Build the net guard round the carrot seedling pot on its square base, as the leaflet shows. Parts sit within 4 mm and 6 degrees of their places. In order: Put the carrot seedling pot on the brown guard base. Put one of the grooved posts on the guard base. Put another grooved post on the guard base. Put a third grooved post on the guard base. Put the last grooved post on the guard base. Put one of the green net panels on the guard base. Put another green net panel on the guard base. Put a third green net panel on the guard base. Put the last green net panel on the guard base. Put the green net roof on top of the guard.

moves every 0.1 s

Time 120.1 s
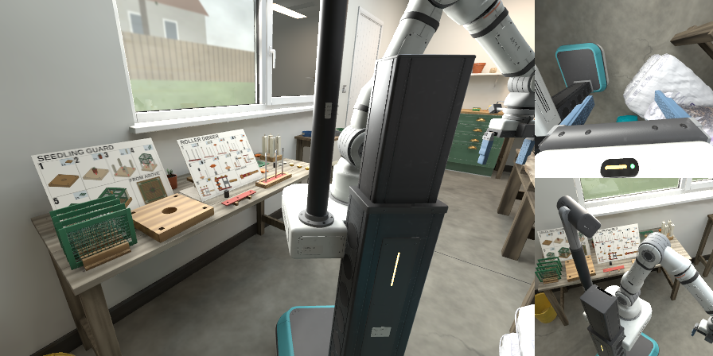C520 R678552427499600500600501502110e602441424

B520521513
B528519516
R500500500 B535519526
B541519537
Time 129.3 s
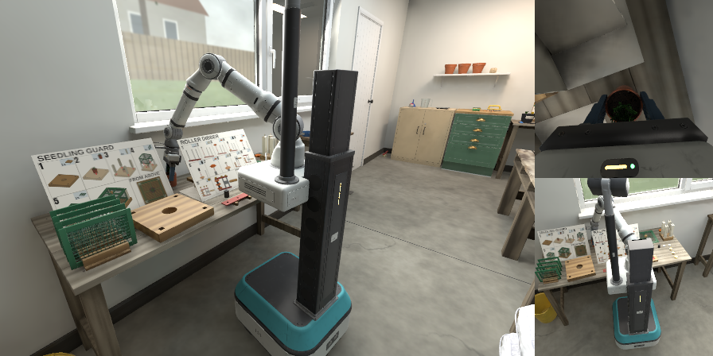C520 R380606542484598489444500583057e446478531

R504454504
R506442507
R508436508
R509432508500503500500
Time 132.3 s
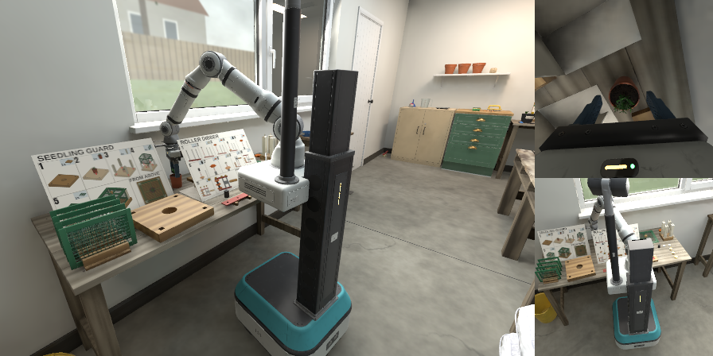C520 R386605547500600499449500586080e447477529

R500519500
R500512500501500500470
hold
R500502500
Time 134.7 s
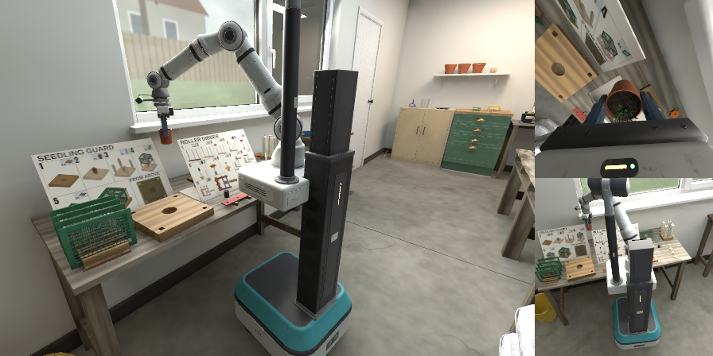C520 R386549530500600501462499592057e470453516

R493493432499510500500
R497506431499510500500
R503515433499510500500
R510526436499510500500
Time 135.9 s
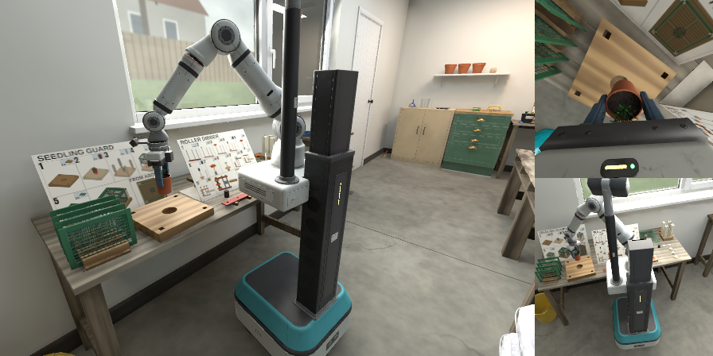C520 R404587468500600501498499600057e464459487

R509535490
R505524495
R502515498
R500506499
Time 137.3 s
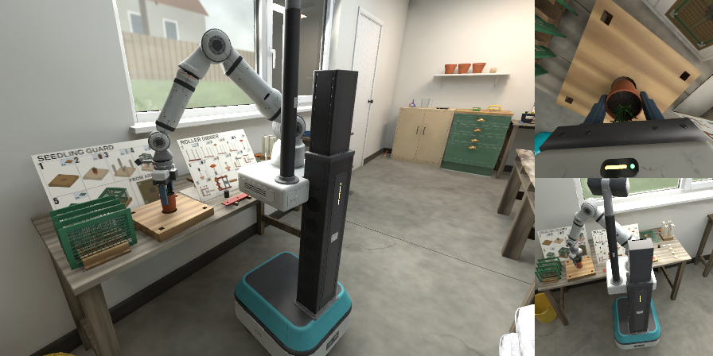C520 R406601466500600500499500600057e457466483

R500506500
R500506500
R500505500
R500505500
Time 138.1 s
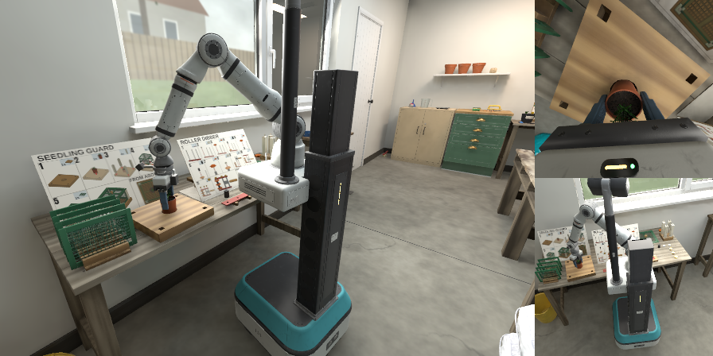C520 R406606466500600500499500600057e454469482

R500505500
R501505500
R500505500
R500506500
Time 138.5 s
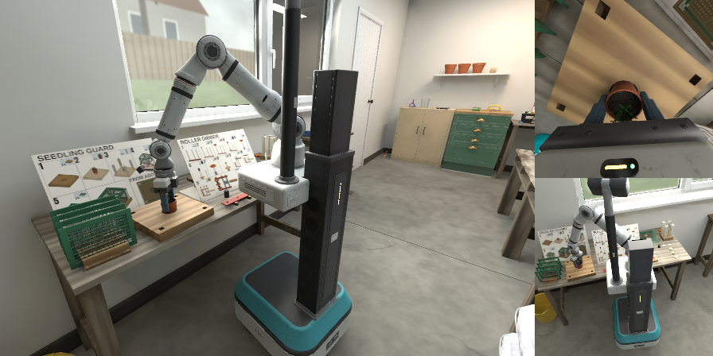C520 R406609466500600500499500600057e453471482

hold
hold
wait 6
R500500500500500500515
hold
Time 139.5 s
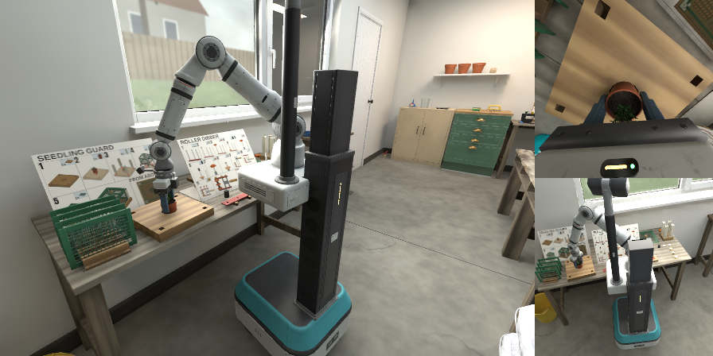C520 R406609466500600500499500600057e453471482

hold
hold
hold
hold
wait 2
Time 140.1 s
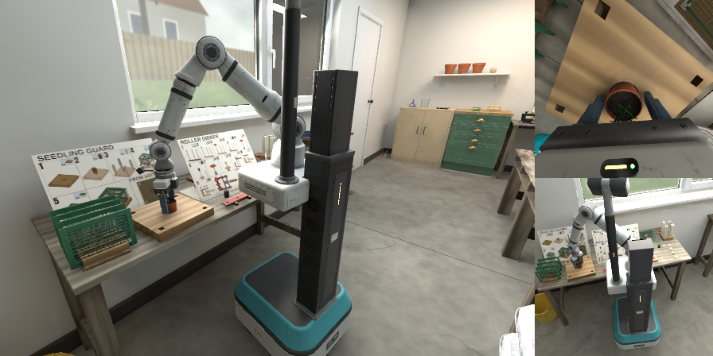C520 R406609466500600500499500600072e453471482

R501491500
R501480500
R501461501
R502447503
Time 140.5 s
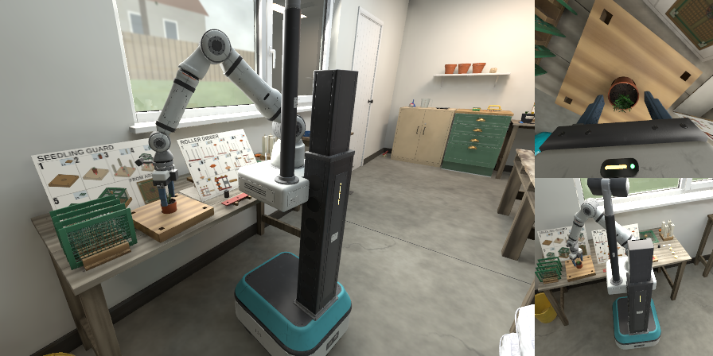C520 R406602466500600500499500600072e457466483

R506437509500502500500
R512436517500503500472
R520443530500504499500
R528453541500505499500
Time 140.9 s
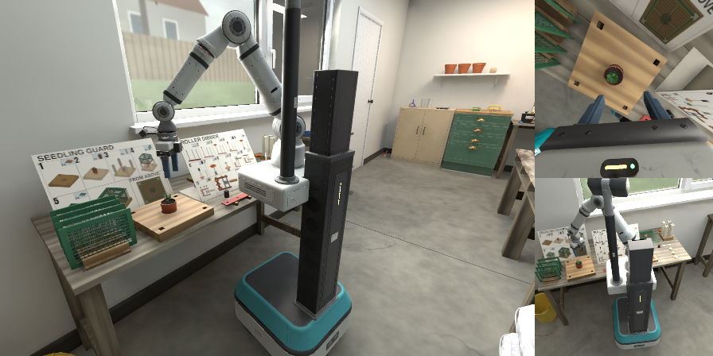C520 R411576473499600500502500600070e474451492

R534468551500506499500
R537481556500506500500
R539493559500507500500
R540499560501507499500
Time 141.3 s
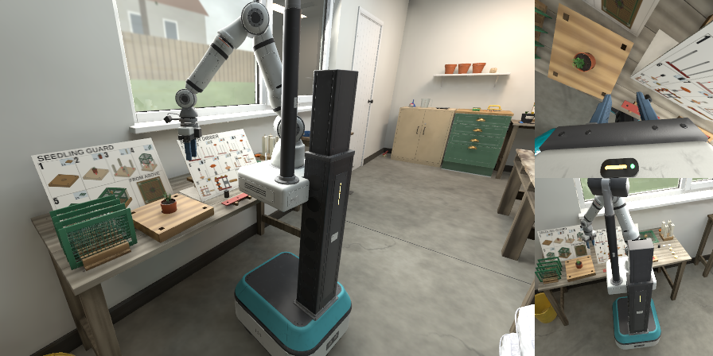C520 R426567498499600499512501599044e490442503

R541502560501507499500
R541502560501507499500
R540503560501507500500
R540503560501507500500
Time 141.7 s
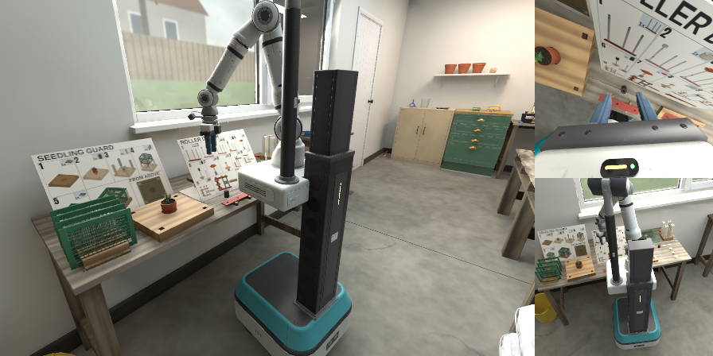C520 R442568523499600499522501598044e501439511

R540503560501507500500
R540502560501507499500
R541502560501507499500
R540503561501507499500
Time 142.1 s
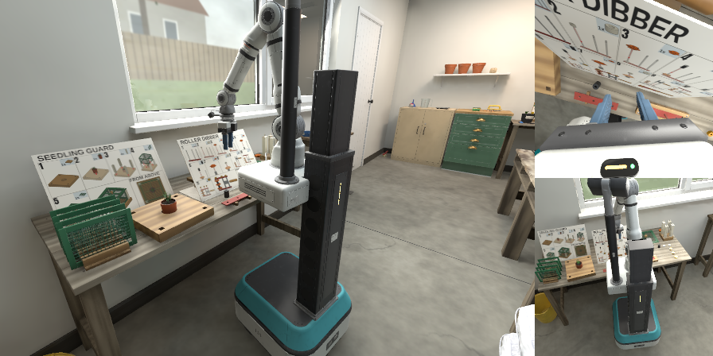C520 R457568547499600499531501595044e508438516

R541503561501507499500
R540503561501507499500
R540502561501507499500
R541502561501507499500
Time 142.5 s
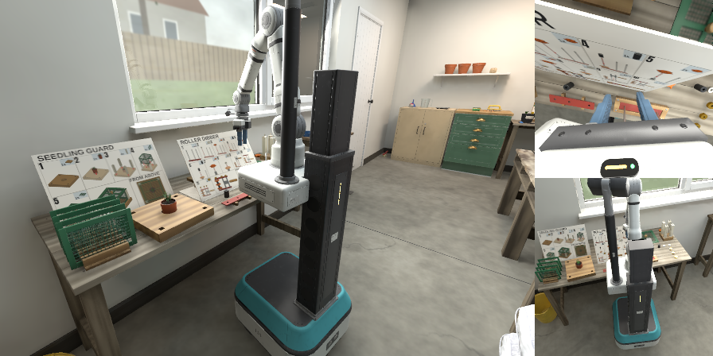C520 R471569569499600499539502592044e510439525

R541503561501507499500
R541503561502507499500
R540503561502507499500
R540502561501507499500
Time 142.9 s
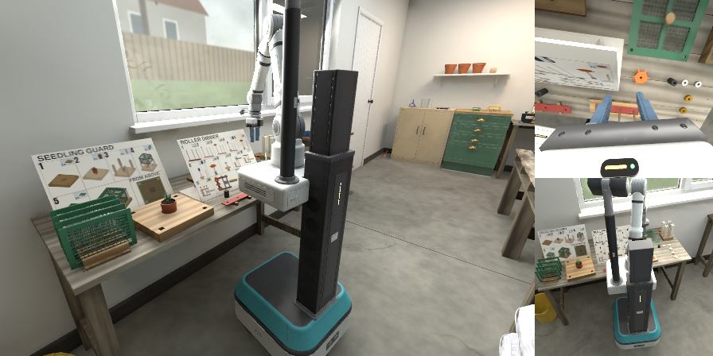C520 R488570597499600500549501587044e511442537

R539503562500507499500
R538503563501507499500
R536503564501507499500
R534502565501507500500
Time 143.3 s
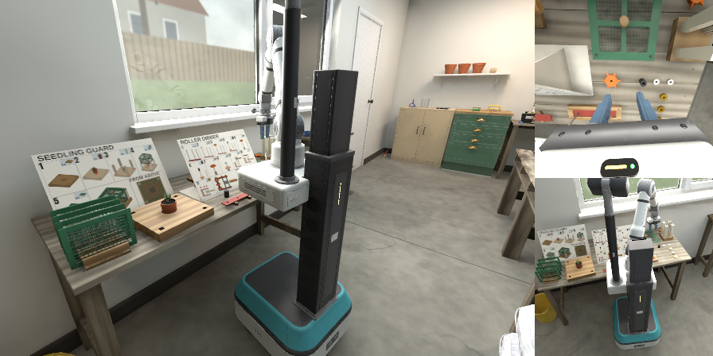C520 R502571622500600499558501582044e515448553

R531503567501506500500
R527503567501506499500
R522503565501505499500
R516503560
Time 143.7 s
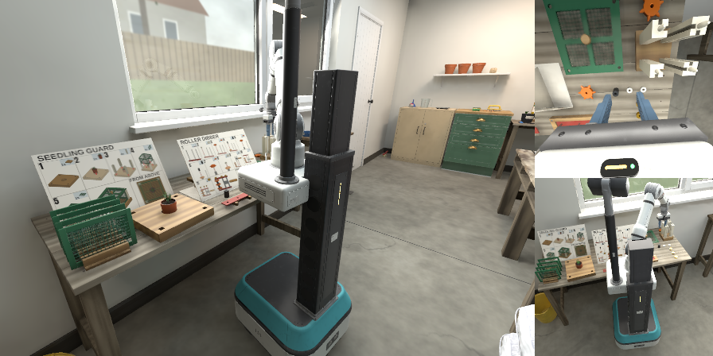C520 R512571649500600500564501577044e518459570

R511503551500502500500
R506502541
R502502528
R500501517
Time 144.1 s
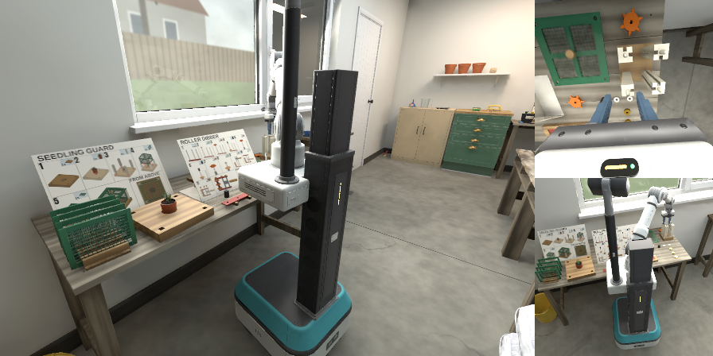C520 R513572664500600499565501576044e519469582

R500500508
R500500503
hold
hold
hold
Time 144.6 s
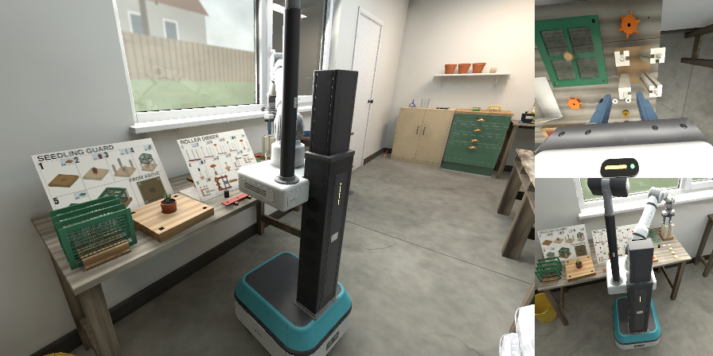C520 R513572665500600500565500576044e519470583

R502505499
R503511499
R503522499500501500500
R502530500
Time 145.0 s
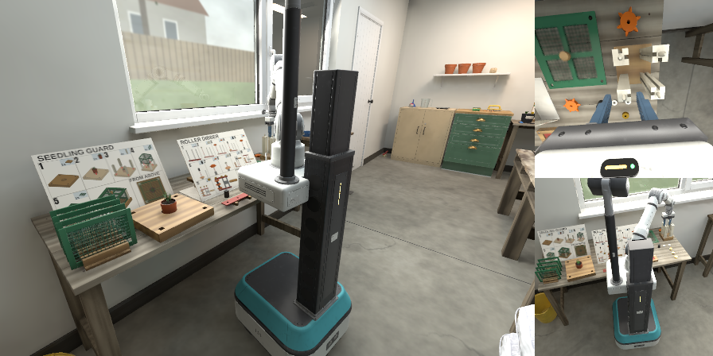C520 R514577665500600500565500576044e519472584

R501532500
R500527500
R500518499
R500511499501500500474
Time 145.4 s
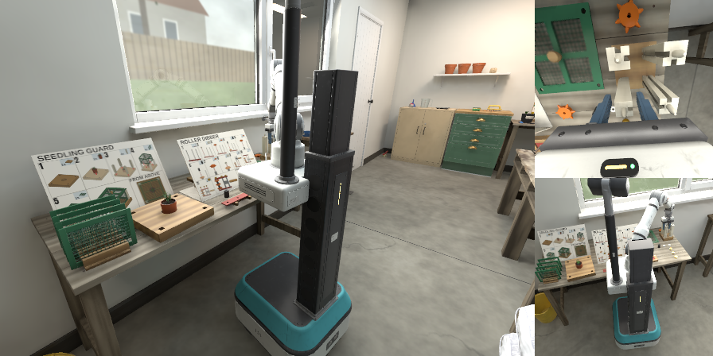C520 R514588665500600500565500576044e519477588

R500505500
R500502500
hold
R500500500
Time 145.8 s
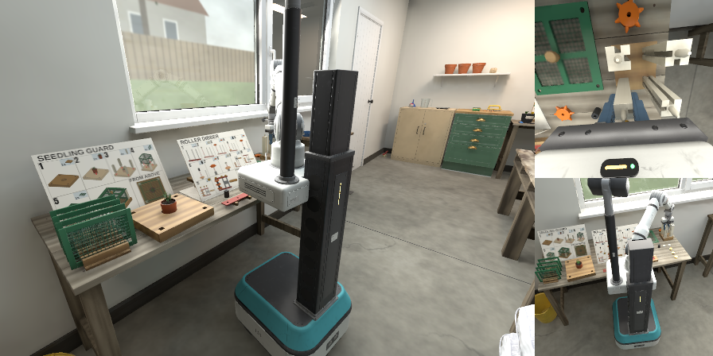C520 R514589665500600500565500576026e519477588

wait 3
R500500500500500500490
hold
hold
R500492500
R500482500
R500469499
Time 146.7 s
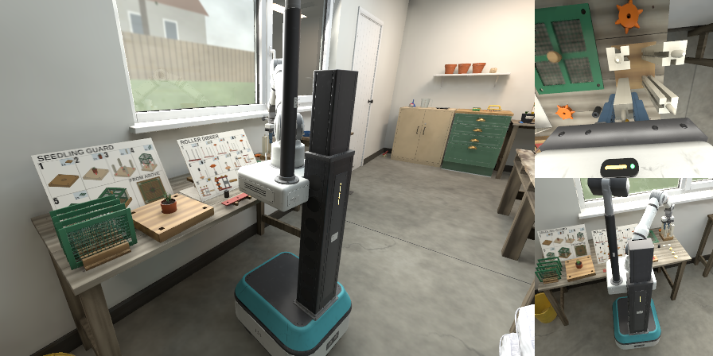C520 R514586665500600500565500576026e519476587

R499460496
R496448488
R492442476
R487443463
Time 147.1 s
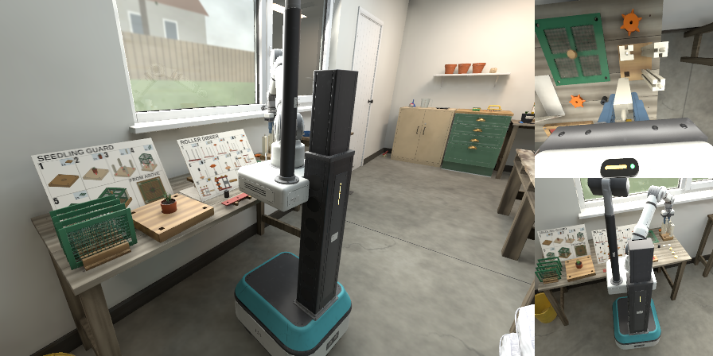C520 R513567660500600501565500576026e519465577

R484451453
R481460445
R479466441
R476471439
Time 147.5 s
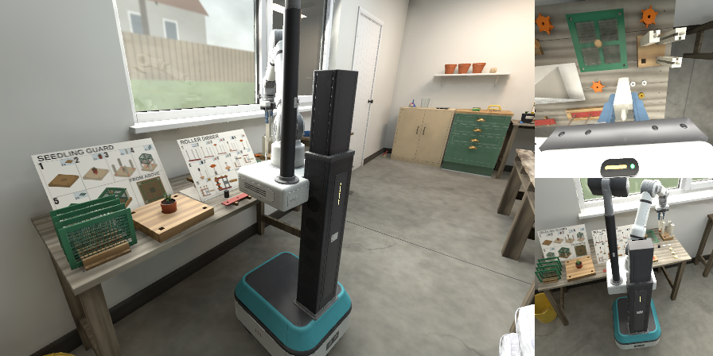C520 R506549639500600501565499576026e517449556

R474474438
R470478438
R468480438499499500500
R465484439
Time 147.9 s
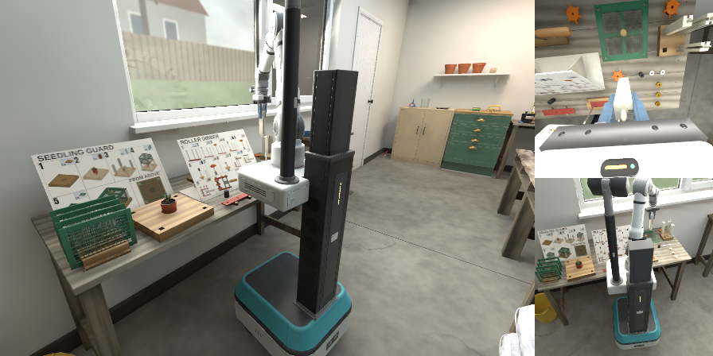C520 R495540614500600501565499576026e517440533

R464487439
R462490440499499501500
R460492441
R457494442
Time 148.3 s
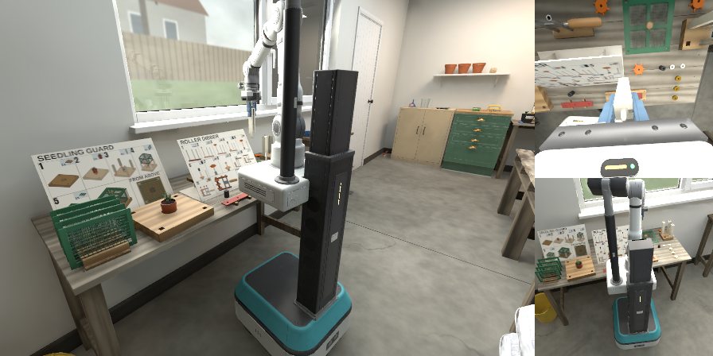C520 R481535589500600501564499577026e521436514

R456496442499499501500
R455498443
R454500444498499500500
R453502445498499500500
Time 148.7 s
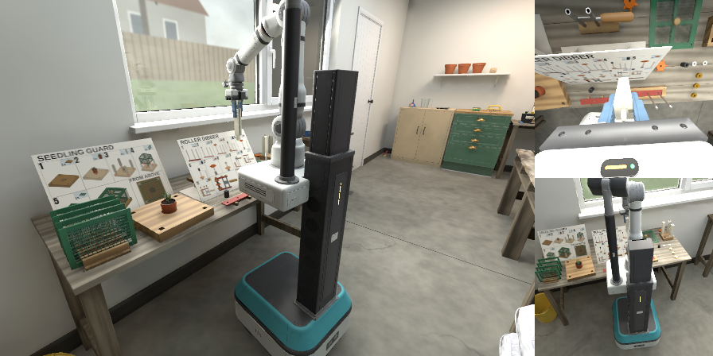C520 R466534568500600501563499577026e525436507

R452504446
R452505446499499501500
R451505446
R451506446
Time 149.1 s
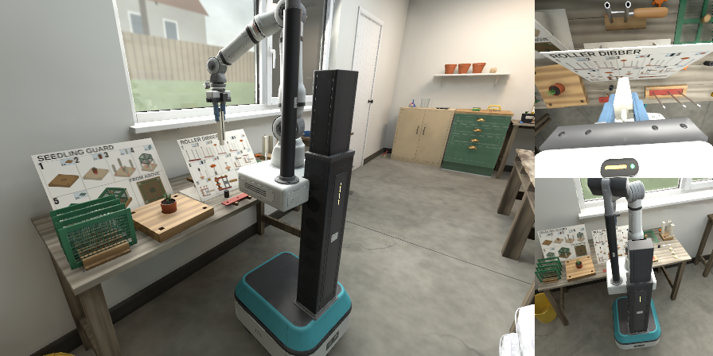C520 R445535543501600501562499578026e522436509

R451505446499499501500
R451506446
R451506447
R451508447
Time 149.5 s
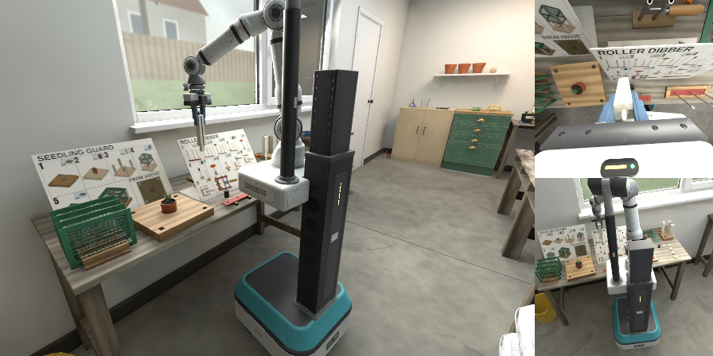C520 R426537521500600501562499579026e509437509

R451509447499499500500
R451511446
R450512447499499501500
R451515447499499501500
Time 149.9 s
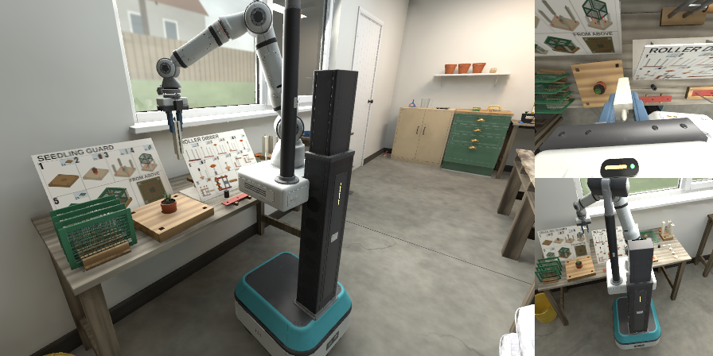C520 R410541502501600501561499579026e491442505

R452518448
R452523449
R453528451
R456535454
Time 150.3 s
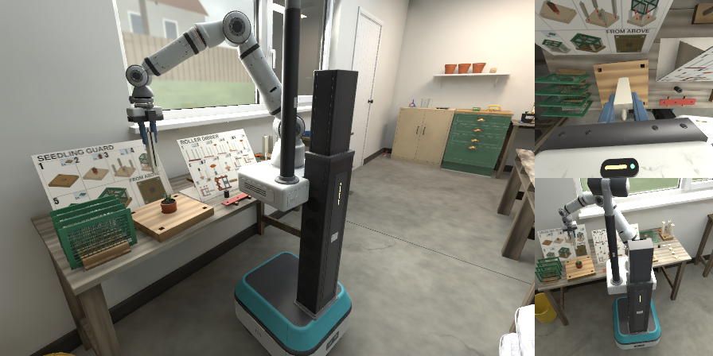C520 R389550478500600500560499580026e472452496

R459542459
R466547466
R473549474
R482545483
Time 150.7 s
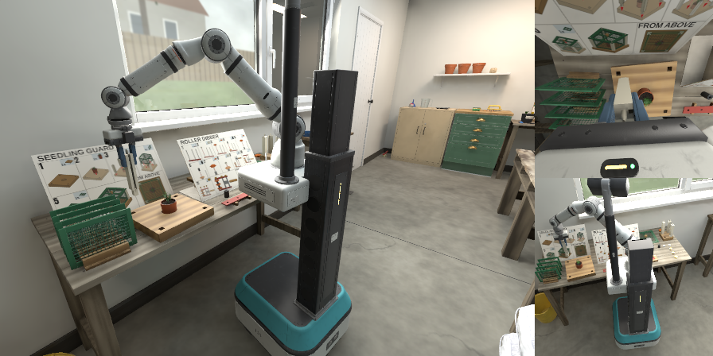C520 R376567463500600500560500580026e455467487

R490539490
R496528496
R499517499500499500500
R499508500
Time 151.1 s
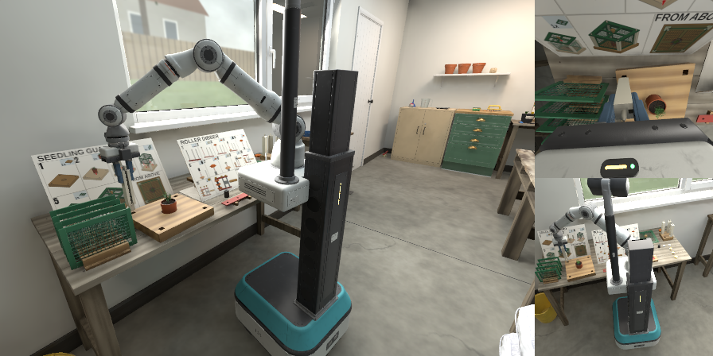C520 R373579461500600500560500580026e450473484

hold
hold
hold
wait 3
R500501501
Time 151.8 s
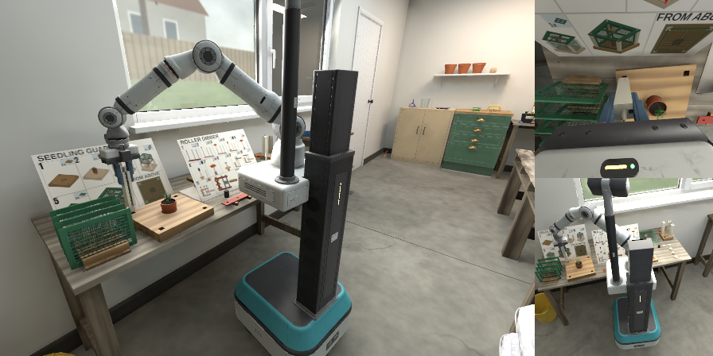C520 R373580461500600500560500580026e450474484

R500503501
R500504501
R500505501
R500505501
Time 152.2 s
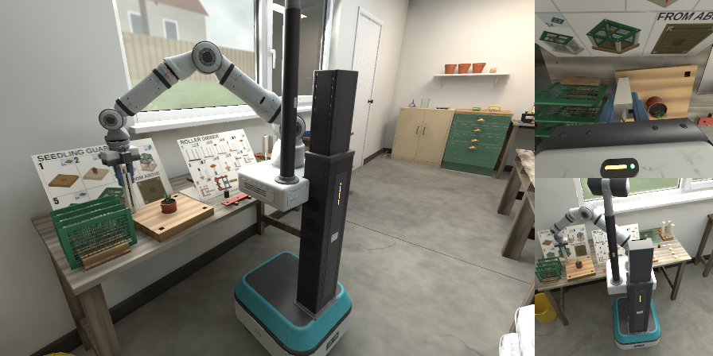C520 R373582461500600500560500580026e449475484

R500506500
R500506500
R500506500
R500505500
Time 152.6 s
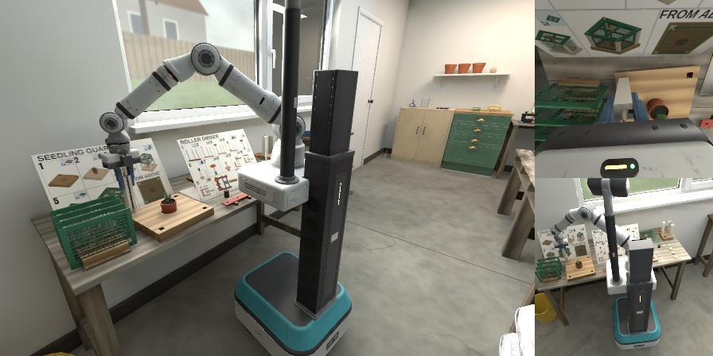C520 R373585461500600500560500580026e448476484

R500505500
R500506500
R500506500
R500506500
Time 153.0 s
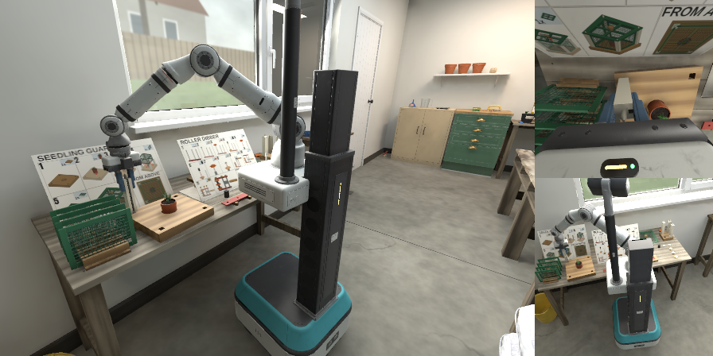C520 R373587461500600500560500580026e447477483

R501505500
R501504500
hold
hold
R500500500500500500518
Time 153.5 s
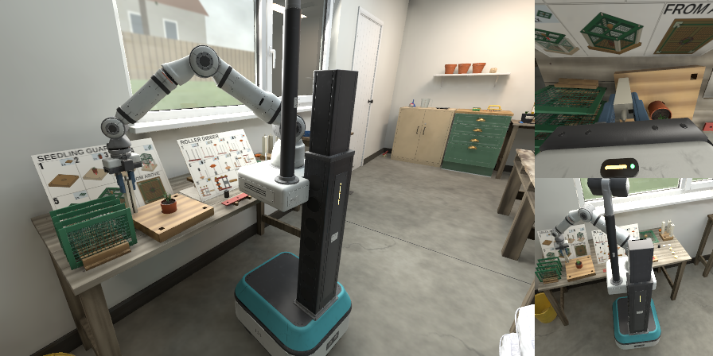C520 R373589461500600500560500580026e447478483

hold
hold
hold
hold
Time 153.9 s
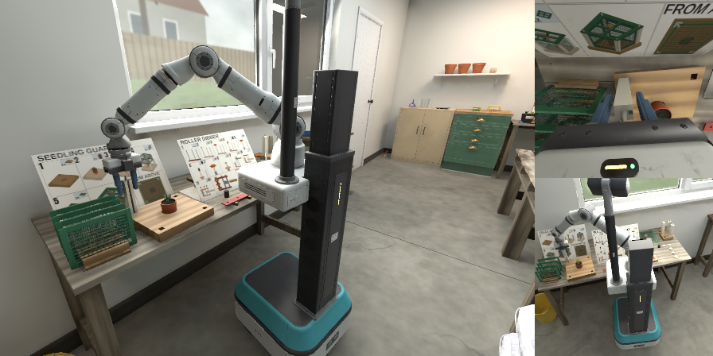C520 R373589461500600500560500580044e447478483

hold
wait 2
R500491500
R500481500
R501465501
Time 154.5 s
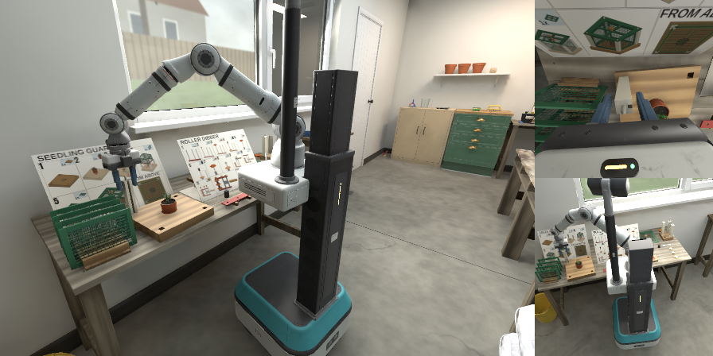C520 R373584461500600500560500580044e448476484

R503455503
R511453511
R521462521
R533477534
